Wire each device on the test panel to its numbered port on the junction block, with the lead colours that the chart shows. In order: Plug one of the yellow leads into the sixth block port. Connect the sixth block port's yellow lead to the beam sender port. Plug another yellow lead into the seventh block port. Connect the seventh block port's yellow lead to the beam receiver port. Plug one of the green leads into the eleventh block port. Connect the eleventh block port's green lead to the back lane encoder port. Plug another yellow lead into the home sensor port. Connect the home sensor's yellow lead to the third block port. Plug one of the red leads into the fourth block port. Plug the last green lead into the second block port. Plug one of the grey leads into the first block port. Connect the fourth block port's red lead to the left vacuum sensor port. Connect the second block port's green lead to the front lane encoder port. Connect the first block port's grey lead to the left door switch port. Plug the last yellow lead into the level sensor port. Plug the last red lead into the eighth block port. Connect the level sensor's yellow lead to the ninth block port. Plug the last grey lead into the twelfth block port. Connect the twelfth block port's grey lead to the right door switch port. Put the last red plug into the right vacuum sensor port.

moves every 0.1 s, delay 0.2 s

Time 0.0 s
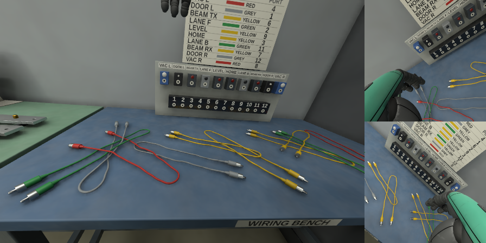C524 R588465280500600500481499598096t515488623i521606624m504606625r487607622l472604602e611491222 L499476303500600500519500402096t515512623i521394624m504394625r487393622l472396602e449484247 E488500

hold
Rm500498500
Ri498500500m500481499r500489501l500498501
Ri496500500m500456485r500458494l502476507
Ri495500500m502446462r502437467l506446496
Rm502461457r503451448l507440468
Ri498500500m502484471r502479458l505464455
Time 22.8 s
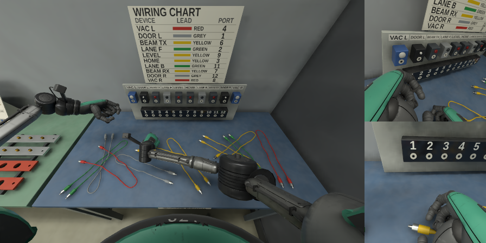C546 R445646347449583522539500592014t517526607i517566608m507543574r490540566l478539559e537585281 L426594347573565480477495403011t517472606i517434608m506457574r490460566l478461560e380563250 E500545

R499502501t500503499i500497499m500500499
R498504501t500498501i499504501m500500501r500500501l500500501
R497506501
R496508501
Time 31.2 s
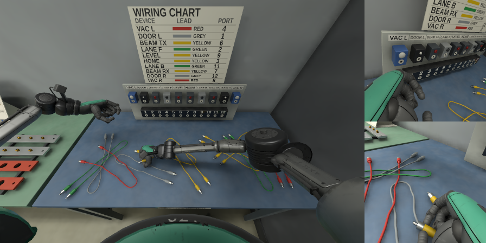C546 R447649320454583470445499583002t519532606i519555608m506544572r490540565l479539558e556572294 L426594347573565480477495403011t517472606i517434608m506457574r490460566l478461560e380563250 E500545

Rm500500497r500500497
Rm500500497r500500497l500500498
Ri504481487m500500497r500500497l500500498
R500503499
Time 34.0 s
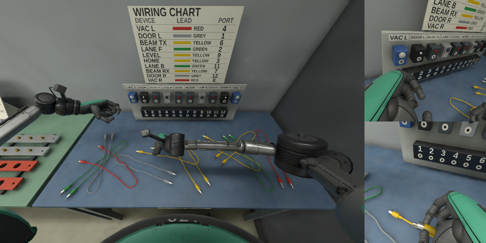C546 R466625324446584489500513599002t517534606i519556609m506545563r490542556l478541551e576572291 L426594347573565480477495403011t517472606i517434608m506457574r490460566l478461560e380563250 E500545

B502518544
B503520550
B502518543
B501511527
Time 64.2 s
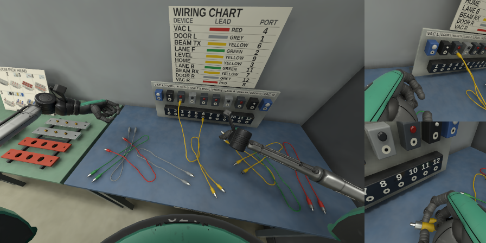C546 R549622347465581547590517539001t516534606i525556608m506545563r490543556l478542550e608577259 L426595347573565480477495403011t517472606i517434608m506457574r490460566l478461560e380563250 E500545

R471496520504524511500t505518490i502482488e458522524
R474503518502524510500e457518523
R478509515498523509500t503514493i503486491m500500499e458514520
R485516512493520509500t502509496i502490495m500501499r500500499l500501500e463510517
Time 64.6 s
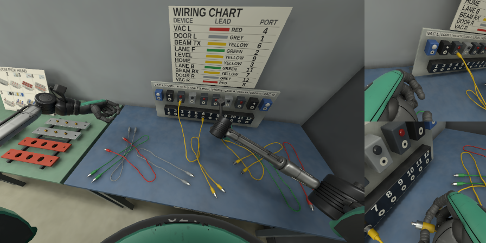C546 R539620355471574561595532507001t517535606i519556608m506545563r490543556l478542550e591587268 L426594347573565480477495403011t517472606i517434608m506457574r490460566l478461560e380563250 E500545

R492520512490517508500i502490494
R498521516491511506500i502490494
R502518521495506504500i502489493
R504516525t503512494i503487492r500500501
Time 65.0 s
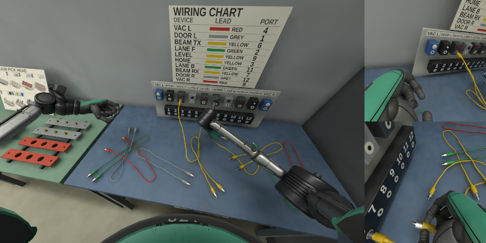C546 R535628361477578558589541480002t517534606i518557609m506546562r490543555l478542550e577589275 L426594347573565480477495403011t517472606i517434608m506457574r490460566l478461560e380562250 E500545

R505513526t502513493i503486491
R503508517t503515492i504484490l501499501
Rt503517491i504483489m500499501
Rt503516491
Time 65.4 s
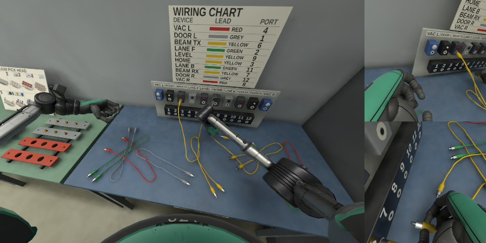C546 R537634370477579557588542477002t517534606i518557608m506546562r490543556l478542551e572587279 L426594347573565480477495403011t517472606i517434608m506457574r490460566l478461560e380562250 E500545

Rt502511495i503488493m501500500r500500499l500500499
Rt502508497i502491495
hold
hold
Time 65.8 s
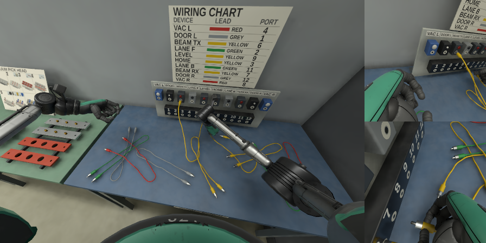C546 R537634371477579558588542477002t518534606i518557609m507545562r490543555l478542550e572587279 L426594347573565480477495403011t517472606i517434608m506457574r490460566l478461560e380562250 E500545

Rl500500501
R501499501
R502499506
R504498511500501500500
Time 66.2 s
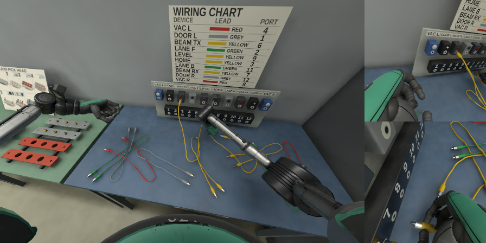C546 R537634371477579558588542477002t518534606i519557609m507545562r490543555l478542551e572587279 L426594347573565480477495403011t517472606i517434608m506457574r490460566l478461560e380562250 E500545

R504498513501501500500
R503499512
R502499509
R501499507
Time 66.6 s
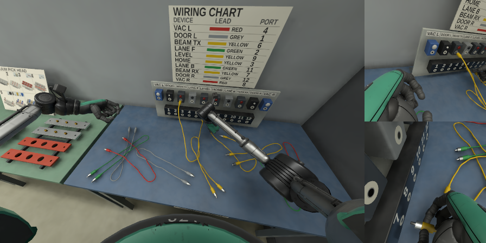C546 R538634375478578558588542477002t518534606i519557609m507545562r490543555l478542551e570586281 L426594347573565480477495403011t517472606i517434608m506457574r490460566l478461560e380562250 E500545

R501499506
R501500505
R501499505
R501499504
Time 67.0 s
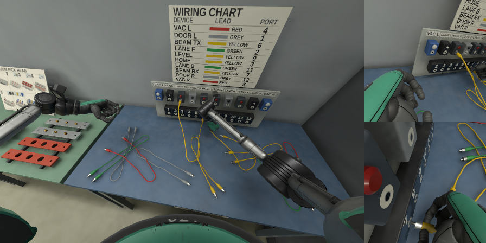C546 R539633378478578558588542477002t518534606i519557609m507545562r490543555l478542551e569585283 L426594347573565480477495403011t517472606i517434608m506457574r490460566l478461560e380562250 E500545

R501499503t502510496i502489494r499500501l501500500
Rt503511494i502488492
Rt503513493i501486490
Rt503515492i501484489
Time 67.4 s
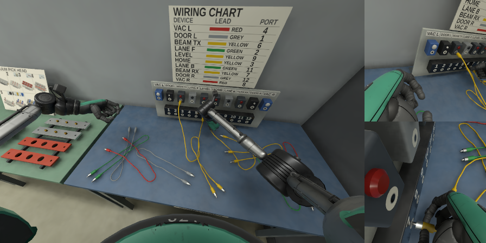C546 R539633379478578558588542477002t518534606i521557609m507545562r490543556l478542551e568584284 L426594347573565480477495403011t517472606i517434608m506457574r490460566l478461560e380562250 E500545

Rt504517491i502483488
Ri503482488
hold
R501498503
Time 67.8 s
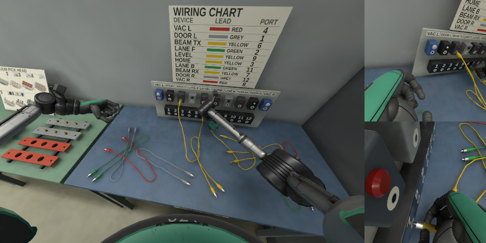C546 R539633379478578558588542477002t517535605i518557608m507545562r489543556l478542551e568584284 L426594347573565480477495403011t517472606i517434608m506457574r490460566l478461560e380562250 E500545

R501496505
R501495507
R501496510
R501497511
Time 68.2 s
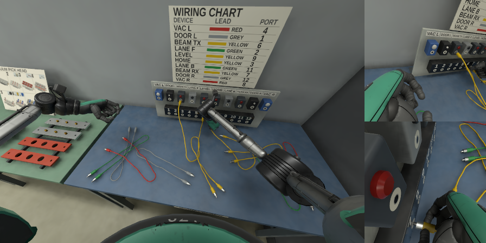C546 R539633380478578558588542477002t517535605i518557608m507545562r489543556l478542551e568584284 L426594347573565480477495403011t517472606i517434608m506457574r490460566l478461560e380563251 E500545

R502496512e497491508
R501497510t503518490
R501497508
R500499503
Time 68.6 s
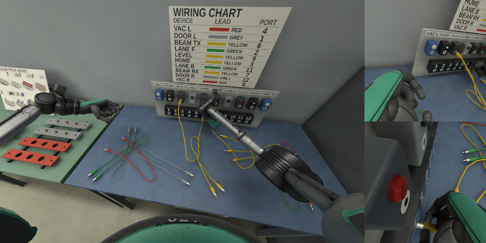C546 R539633382478578558588542477001t515535605i518557608m507545562r489543556l478542551e567582286 L426594348573565480477495403011t517472606i517434608m506457574r490460566l478461560e380563251 E500545

R500500499
hold
hold
hold
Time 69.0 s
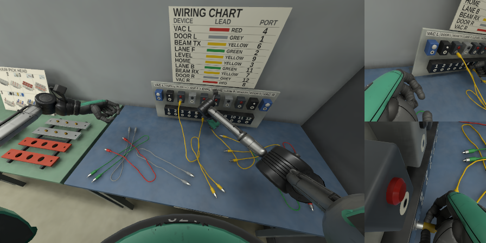C546 R539633381478578558588542477001t516535605i518557608m507545562r489543556l478542551e568583285 L426595347573565480477495403011t517472606i517434608m506457574r490460566l478461560e380563250 E500545

hold
hold
hold
hold
